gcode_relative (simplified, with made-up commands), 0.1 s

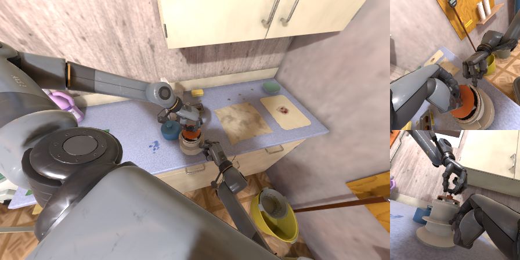R 406 163 63, 21 80 -56, 53 39 75, 0, tips 24 44 81, 24 49 125, 6 44 75, -13 40 67. L 416 231 162, -1 0 -100, -58 82 1, 19, tips 16 -27 124, 25 -60 124, 6 -64 124, -14 -43 56. Base. Head 30 54. Camera 113 36 644, 51 29 -81, 50 -87 0

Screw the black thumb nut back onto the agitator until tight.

T2 G91 G1 X1.3 Y-0.4 Z0.8 A0.0 B0.0 C0.0 S4.4
